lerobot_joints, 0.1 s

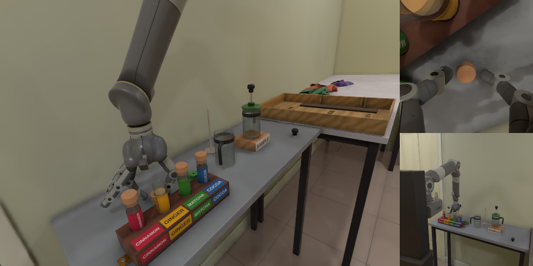R joints 13 66 18 86 -42 38 -32, 655 2 35, 0 0 -100, 72 70 0, 41, tips 0 -33 176, 30 125 157, 0 31 178, -30 124 157. Torso joints 931. Base. Camera 250 297 382, 56 -75 -36, -82 -56 -10
{"j1.pos": 13.1, "j2.pos": 65.7, "j3.pos": 18.5, "j4.pos": 86.5, "j5.pos": -42.0, "j6.pos": 38.4, "j7.pos": -31.6, "grip.pos": 27, "thumb_x.pos": 0.0, "thumb_y.pos": -33.1, "thumb_z.pos": 176.1, "index_x.pos": 30.3, "index_y.pos": 124.6, "index_z.pos": 157.2, "middle_x.pos": 0.0, "middle_y.pos": 30.8, "middle_z.pos": 178.1, "ring_x.pos": -30.3, "ring_y.pos": 124.5, "ring_z.pos": 156.8, "t1.pos": 931.3, "forward.pos": 0.0, "left.pos": 0.0, "turn_left.pos": 0.0}

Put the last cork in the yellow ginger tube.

{"j1.pos": 12.9, "j2.pos": 66.0, "j3.pos": 18.3, "j4.pos": 86.4, "j5.pos": -42.0, "j6.pos": 38.0, "j7.pos": -31.3, "grip.pos": 20, "thumb_x.pos": 0.0, "thumb_y.pos": -27.1, "thumb_z.pos": 176.1, "index_x.pos": 30.3, "index_y.pos": 124.1, "index_z.pos": 157.4, "middle_x.pos": 0.0, "middle_y.pos": 25.8, "middle_z.pos": 178.1, "ring_x.pos": -30.3, "ring_y.pos": 124.4, "ring_z.pos": 156.9, "t1.pos": 931.3, "forward.pos": 0.0, "left.pos": 0.0, "turn_left.pos": 0.0}
